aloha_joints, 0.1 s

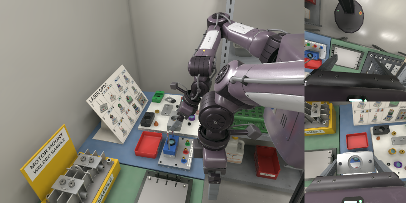R joints 103 59 -114 136 -73 -34 -7, 428 -223 197, 49 -9 -87, -17 -99 0, 104. L joints 151 34 -129 139 -54 32 -172, 323 131 303, 0 0 -100, 0 100 0, 110. Torso joints 827. Base. Camera 387 491 782, 15 -82 -56, -99 -12 -9
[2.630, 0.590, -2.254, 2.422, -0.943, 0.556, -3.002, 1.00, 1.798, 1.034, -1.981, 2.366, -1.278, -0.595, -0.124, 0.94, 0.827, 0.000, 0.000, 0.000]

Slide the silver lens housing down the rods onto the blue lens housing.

[2.630, 0.590, -2.254, 2.423, -0.943, 0.556, -3.002, 1.00, 1.787, 1.036, -1.970, 2.297, -1.238, -0.578, -0.204, 0.85, 0.827, 0.000, 0.000, 0.000]
